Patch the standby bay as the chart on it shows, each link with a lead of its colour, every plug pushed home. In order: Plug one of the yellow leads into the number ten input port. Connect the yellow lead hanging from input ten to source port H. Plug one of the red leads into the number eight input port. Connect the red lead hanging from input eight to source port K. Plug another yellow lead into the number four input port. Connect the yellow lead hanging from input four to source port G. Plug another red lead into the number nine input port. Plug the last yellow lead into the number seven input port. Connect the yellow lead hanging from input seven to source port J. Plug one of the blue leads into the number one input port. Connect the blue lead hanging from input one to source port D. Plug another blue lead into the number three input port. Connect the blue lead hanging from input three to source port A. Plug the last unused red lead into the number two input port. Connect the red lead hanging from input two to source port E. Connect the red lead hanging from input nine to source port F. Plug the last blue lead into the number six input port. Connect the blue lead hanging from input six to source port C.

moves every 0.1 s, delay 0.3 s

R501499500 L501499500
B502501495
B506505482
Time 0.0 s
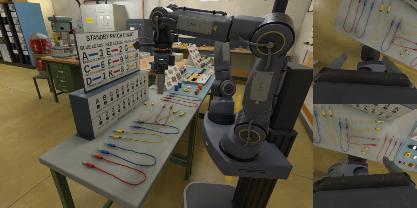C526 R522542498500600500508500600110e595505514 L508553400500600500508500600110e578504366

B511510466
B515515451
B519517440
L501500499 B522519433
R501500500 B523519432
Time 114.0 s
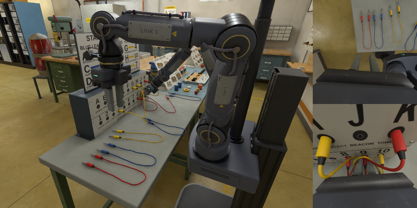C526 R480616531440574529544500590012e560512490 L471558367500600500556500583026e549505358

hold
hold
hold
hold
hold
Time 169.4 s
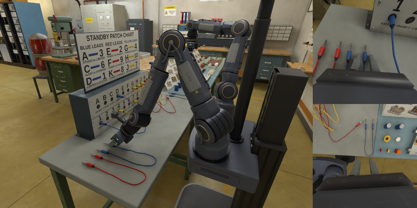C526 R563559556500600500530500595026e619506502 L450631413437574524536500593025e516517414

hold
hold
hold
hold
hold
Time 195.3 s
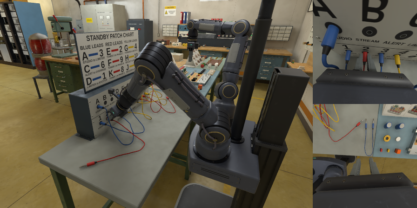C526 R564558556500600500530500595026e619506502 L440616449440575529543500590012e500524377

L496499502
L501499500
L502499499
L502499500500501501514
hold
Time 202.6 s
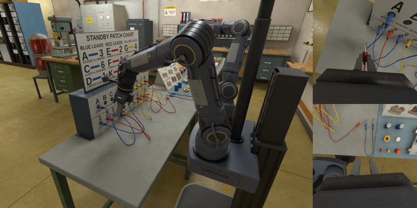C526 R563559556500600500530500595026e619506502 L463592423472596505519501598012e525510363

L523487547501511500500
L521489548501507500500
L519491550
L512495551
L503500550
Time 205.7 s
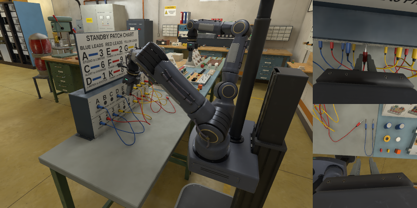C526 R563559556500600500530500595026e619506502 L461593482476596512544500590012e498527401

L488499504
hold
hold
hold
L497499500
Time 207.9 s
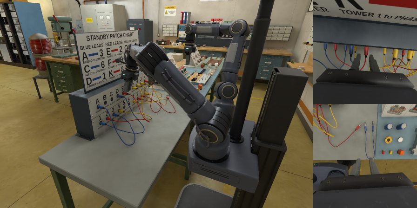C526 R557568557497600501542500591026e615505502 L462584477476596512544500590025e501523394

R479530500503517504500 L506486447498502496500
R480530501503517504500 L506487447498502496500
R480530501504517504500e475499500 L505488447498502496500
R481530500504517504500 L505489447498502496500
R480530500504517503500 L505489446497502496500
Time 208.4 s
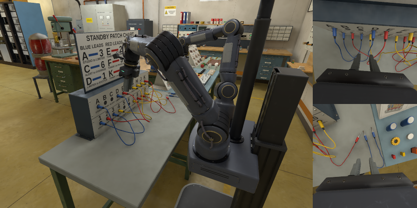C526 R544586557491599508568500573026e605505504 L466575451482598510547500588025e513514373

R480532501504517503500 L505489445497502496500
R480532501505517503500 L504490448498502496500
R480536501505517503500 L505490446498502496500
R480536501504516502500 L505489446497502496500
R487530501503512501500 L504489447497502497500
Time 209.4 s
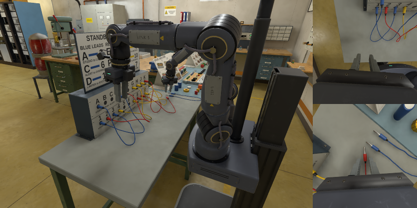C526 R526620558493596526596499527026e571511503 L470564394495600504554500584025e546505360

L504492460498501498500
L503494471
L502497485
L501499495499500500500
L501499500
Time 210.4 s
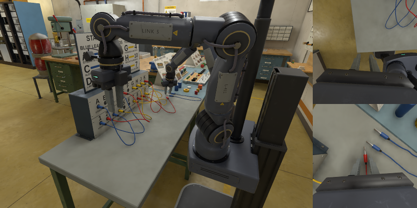C526 R525622559493596527596500527026e570511503 L472559367500600500556500583025e550504361

hold
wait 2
R501510501
R502521502
R502525501
R501520500
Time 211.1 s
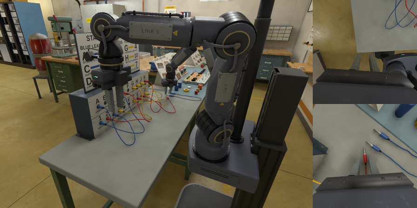C526 R526622559493596527596500527026e569512504 L472559367500600500556500583025e550504361

R501512500
R501504500
hold
R501499499500500501475
hold
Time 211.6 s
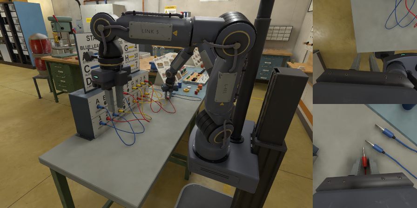C526 R526632560493596527596500527026e564516507 L472559367500600500556500583025e550504361

hold
hold
hold
hold
hold
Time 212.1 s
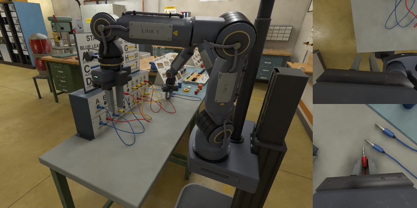C526 R526632559492596527596500527013e564515507 L472559367500600500556500583025e550504361

hold
R508489497
R516477492
R523465487
R523460482
R511459473
R497462465
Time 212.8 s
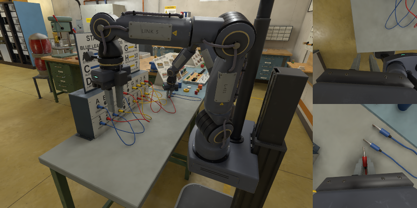C526 R530626557492596527596501527013e574510503 L472559367500600500556500583025e550504361

R484468461500498499500
R476471458500495499500
R471475458500490499500
R469477459500486500500
R467479459499484500500
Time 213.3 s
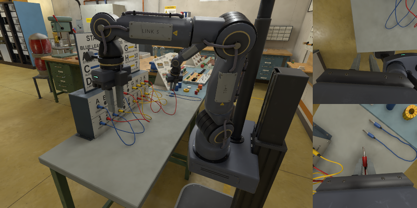C526 R530606540491596527596501529013e589503493 L472559367500600500556500583025e550504361

R467481460499483500500
R465481459500481500500
R465481460500481501500
R465483461500481501500
R464484461500481501500
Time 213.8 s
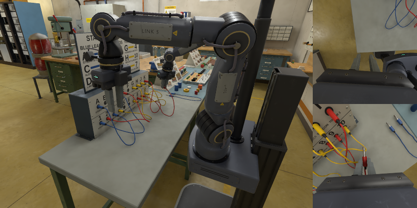C526 R512595518485596523584500554013e587502488 L472559367500600500556500583025e550504361

R463486462500482500500e478505486
R461488463499482500500e473507485
R458494468499484500500e469510488
R458502476500486501500
R466512489500490501500
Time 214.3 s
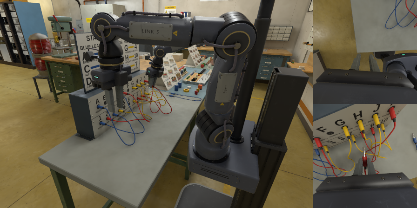C526 R491586497478596517560499580013e576504482 L472559367500600500556500583025e550504361

R477517503500494501500
R487514508
R494508505
R498504502
R499502502
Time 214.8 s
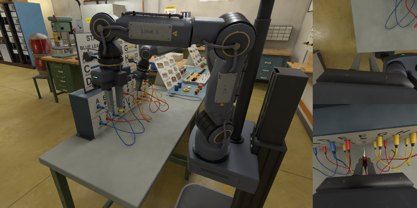C526 R473591490475596512544500590013e562510480 L472559367500600500556500583025e550504361

hold
hold
hold
hold
hold
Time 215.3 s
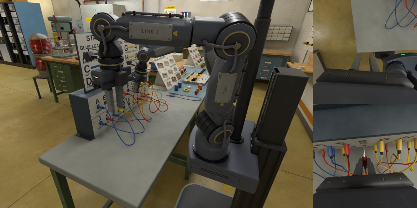C526 R472593491475596512544500590013e561511480 L472559367500600500556500583025e550504361

hold
R502499501
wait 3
R497500502
R493500505
R489500507
R488499507
R487499508
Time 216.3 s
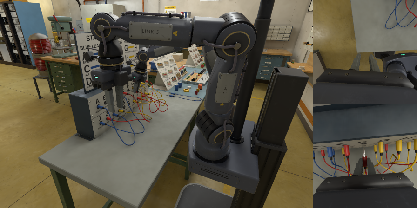C526 R470593492475596512544500590013e559512480 L472559367500600500556500583025e550504361

R487498508
R486498508
R486499509
R488499507
hold
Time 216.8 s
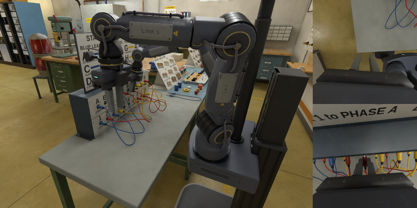C526 R464593495477597512544500590013e553516481 L472559367500600500556500583025e550504361

hold
hold
hold
hold
hold
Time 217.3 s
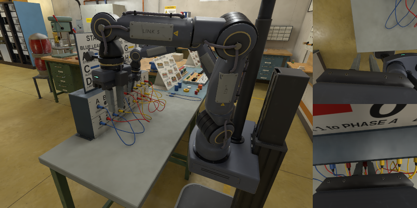C526 R463593496477597512544500590013e551517482 L472559367500600500556500583025e550504361

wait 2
R498499502
R501499500
R502499500
R502499500500499501513
hold
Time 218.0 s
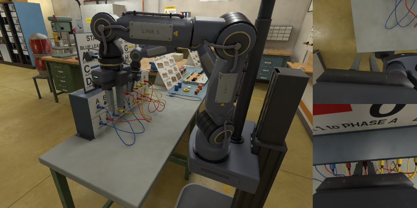C526 R463593496476596512544500590013e552517481 L472559367500600500556500583025e550504361

hold
hold
hold
hold
hold
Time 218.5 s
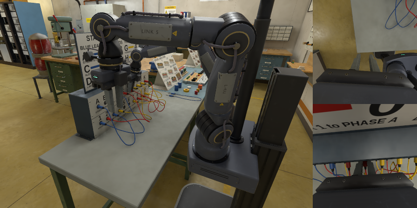C526 R463593496475596512543500590022e553516482 L472559367500600500556500583025e550504361

hold
R507488498
R515478497500500501500
R528477505501500503500
R539485518502500504500
R543495528503498505500
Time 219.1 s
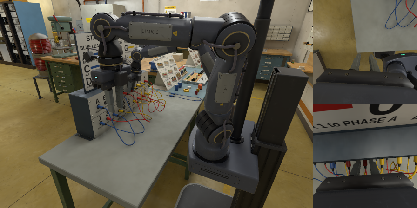C526 R464590495475596512543500590026e557514481 L471559367500600500556500583025e550504361

R544502533503497506500
R543507534502495506500
R542508535502493506500
R541509535503492506500
R540509534503491507500
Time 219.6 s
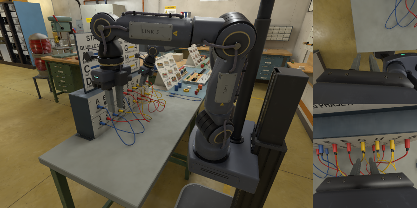C526 R485586507465593515540500592026e581504490 L472559367500600500556500583025e550504361

R540510534502491507500
R540511534502493507500
R539511535502495508500
R539511535502496508500
R538511535502498507500
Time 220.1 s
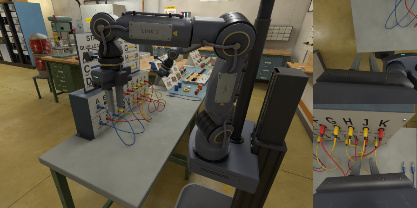C526 R506591525452587512525501597026e604504501 L472559367500600500556500583025e550504361

R537512535502500507500
R535513535502502507500
R533514534502504506500
R532516536502505506500
R530518536502506506500
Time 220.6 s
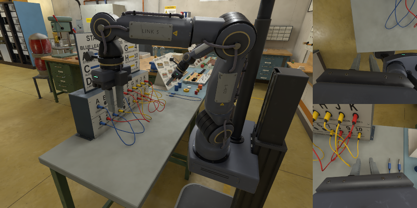C526 R526598544439578513522501598026e615505502 L472559367500600500556500583025e550504361

R522523535503507506500
R508529533503507506500
R496530527502506505500
R488527519502503503500
R487519510502501502500
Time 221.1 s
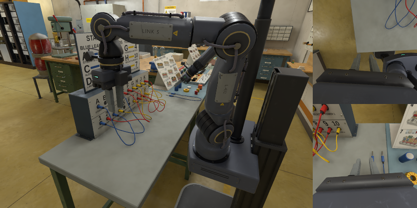C526 R541609563433571522532501595026e602507509 L472559367500600500556500583025e550504361

R490511504
R494506501
R497503500
hold
hold
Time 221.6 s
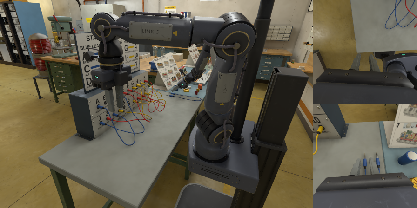C526 R535620571431567527536500593026e589513519 L472559368500600500556500583025e550504361

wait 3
R500500499
hold
hold
R501499499
hold
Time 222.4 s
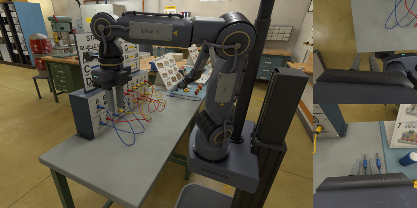C526 R535621571431567527536500593026e588513519 L472559367500600500556500583025e550504361

R501500499
R500509499500501501500
R499520500500502501500
R500524500
R500521500
R501512500
R501504500
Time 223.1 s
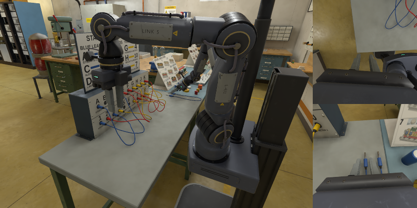C526 R534627570431567528538500593026e582517523 L472559367500600500556500583025e550504361

hold
R501499499500501500474
hold
hold
hold
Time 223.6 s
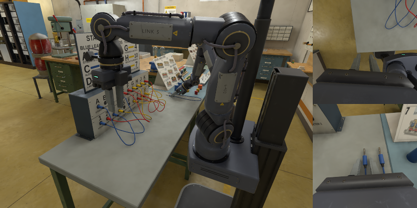C526 R534631571431567528538500593026e580519525 L472559367500600500556500583025e550504361

hold
hold
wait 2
R504487498500499500500
R507473497
R510460494500497500500
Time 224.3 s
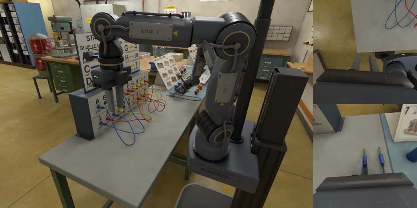C526 R534631570431567529539500592012e580519525 L472559367500600500556500583025e550504361

R511452492500494500500
R512447491500491500500
R511447488500490500500
R505452479500491500500
R499457469500493500500
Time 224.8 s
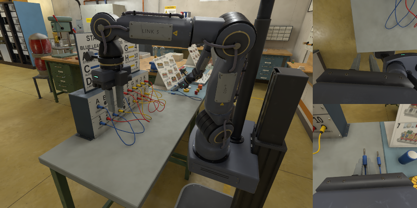C526 R538613568430567524533500595012e600508512 L472559367500600500556500583025e550504361

R491467460500495500500
R485476455500497500500
R482486453499499497500
R480491452498501495500
R483496459498503492500
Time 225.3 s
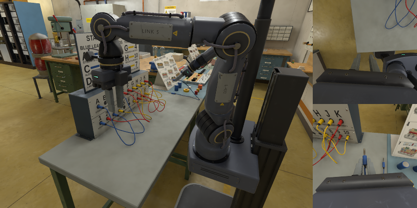C526 R537591553427567515520499598012e626506497 L472559367500600500556500583025e550504361

R486500465497505490500
R487502469496505489500
R486503467496506487500
R486503466495507486500
R484504463495508486500
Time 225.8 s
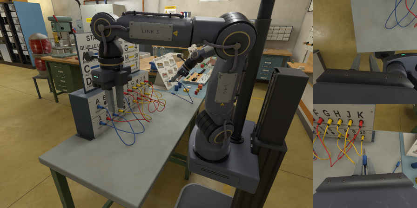C526 R528588531437576516525500597012e626505492 L472559367500600500556500583025e550504361

R482505458495509487500
R478505455497508492500
R475505454499506499500
R473505456502504506500
R472505458505503512500
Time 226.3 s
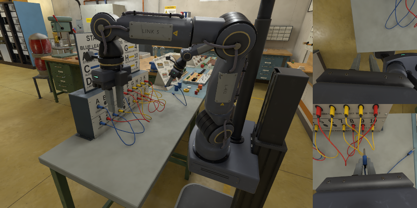C526 R519591511460590516538500593012e611506506 L472559367500600500556500583025e550504361

R472505462507502516500
R473505465507501517500
R470507466506500516500
R465511468506500515500
R462518479505500512500e439519492
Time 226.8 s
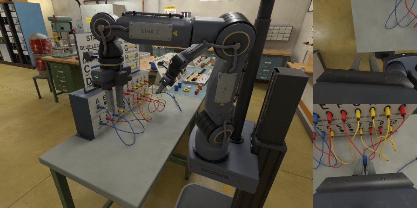C526 R503594488447581526543499590012e589509511 L472559367500600500556500583025e550504361

R463524495503500507500
R467526509
R472525515
R478520517
R481517517
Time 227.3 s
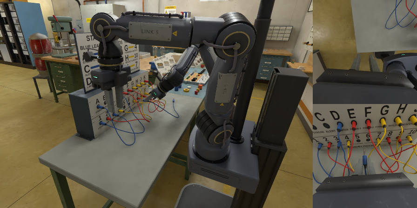C526 R484603478433567533543500590012e561519509 L471559367500600500556500583025e550504361

R486514516
R492510517
R497506515
R500503512
R501501507
